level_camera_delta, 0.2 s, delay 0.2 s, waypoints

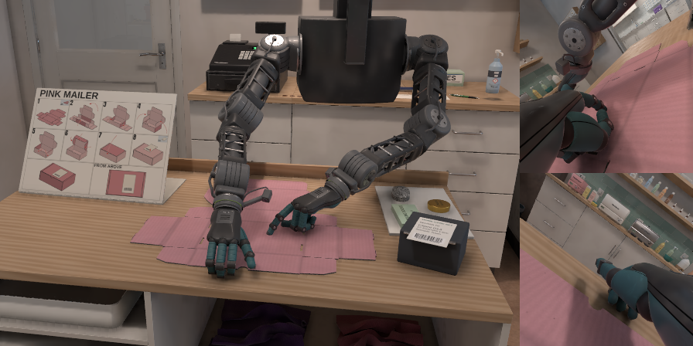R -61 562 925, -3 96 -28, -8 -28 -96, 0, tips 64 96 80, 23 67 98, 5 70 103, -13 65 98. L 86 563 1104, -30 94 -17, 80 34 50, 0, tips 33 -79 93, 30 -114 119, 5 -40 64, -10 -37 59. Base. Camera 547, 0 34 94, 100 0 0

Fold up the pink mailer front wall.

R499502503500500500500t500500500i500500501m500500500r500499501 L505524505504499491500t501504505i495526507m500500500r500500501 B500500500
